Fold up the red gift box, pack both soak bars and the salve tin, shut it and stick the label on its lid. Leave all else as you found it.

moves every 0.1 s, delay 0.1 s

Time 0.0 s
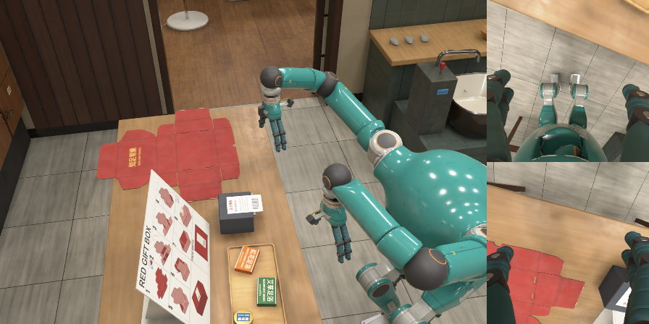C540 R511758592500600500542500409126t500425646i512574647m488574647e563735633 L545766477500600500458500591126t500575645i512426647m488426647e586721416

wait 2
B500498499
B500495499
B500493498
B499491497
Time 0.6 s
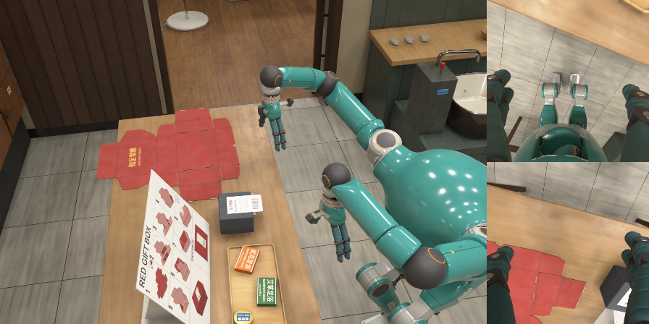C540 R510758593500600500542500409126t500425646i512574647m488574647e562735634 L544766478500600500458500591126t500575645i512426647m488426647e585721417

B499488496
B499486496
B499484495
B499482494
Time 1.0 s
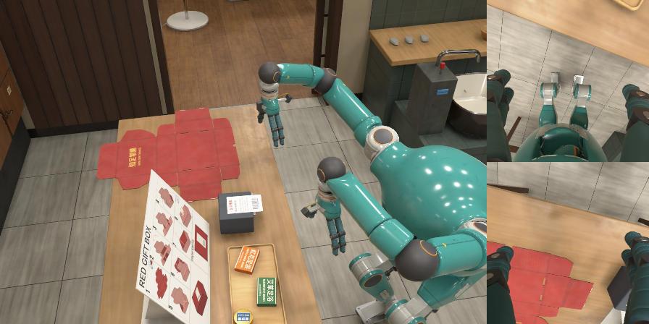C540 R509758600500600500541500409126t500425646i512574647m488574647e562735640 L542766485500600500459500591126t500575645i512426647m488426647e582721423

B499480494
B499478494
B499476493
B499474492
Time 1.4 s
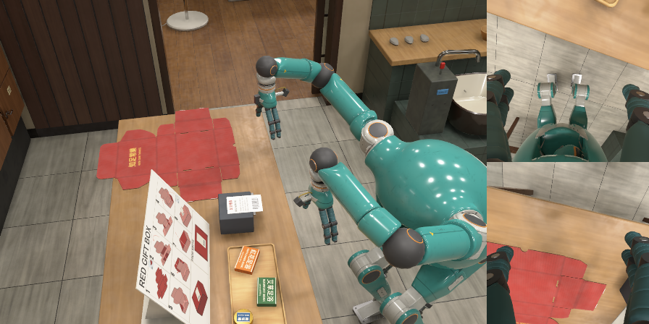C540 R508758611500600500539500408126t500425646i512574647m488574647e561735649 L538766495500600500461500592126t500575645i512426647m488426647e577721432

B498473491
B498471491
B498469490
B498468490
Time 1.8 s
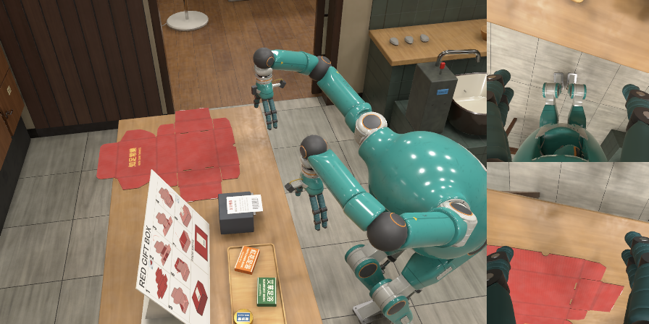C540 R506758626500600500537500407126t500425646i512574647m488574647e560735662 L533765509500600500464500593126t500575645i512426647m488426647e571721444

B498467490
B498465490
B498464489
B498463488
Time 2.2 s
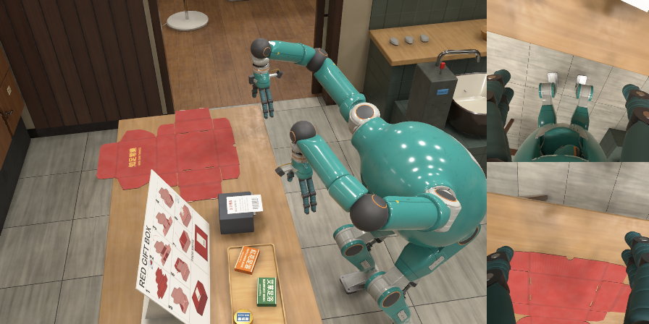C540 R504758644500600500534500406126t500425646i512574647m488574647e559735678 L528766526500600500467500594126t500575645i512426647m488426647e564721460

B498462488
B497461488
B497461488
B498460488
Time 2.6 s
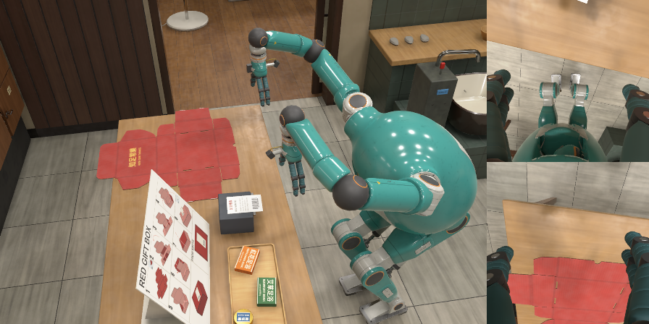C540 R503758665500600500530500405126t500425646i512574647m488574647e559735697 L522766546500600500470500595126t500575645i512426647m488426647e556721479

B498460488
B497459487
B497459487
B498459487
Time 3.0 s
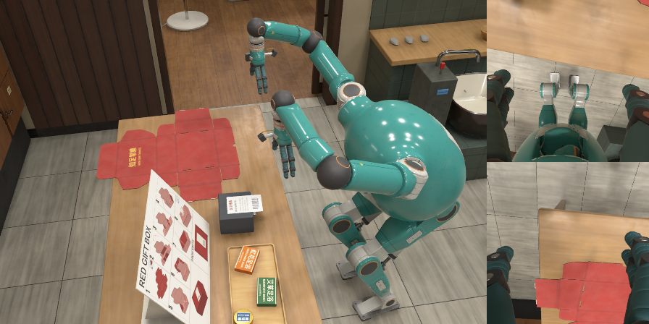C540 R502758686500600500527500404126t500425646i512574647m488574647e560735716 L517766567500600500474500596126t500575645i512426647m488426647e548721498

B498460488
B497460488
B497460488
B498460487
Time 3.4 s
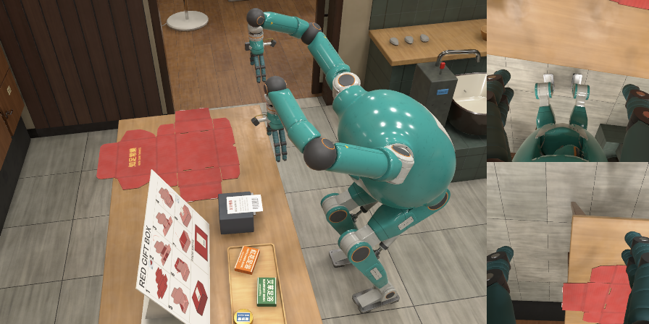C540 R502758708500600500523500403126t500425646i512574647m488574647e561735736 L513766589500600500477500597126t500575645i512426647m488426647e541721519

B498461488
B498462488
B497463488
B497464489
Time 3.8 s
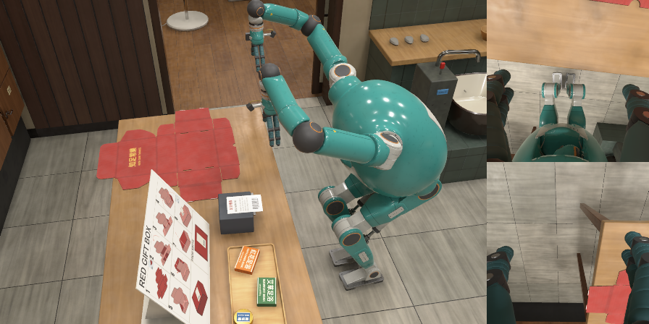C540 R503758729500600500520500402126t500425646i512574647m488574647e563735755 L509766609500600500481500598126t500575645i512426647m488426647e535721538

B498465490
B498466490
B498468490
B498469490
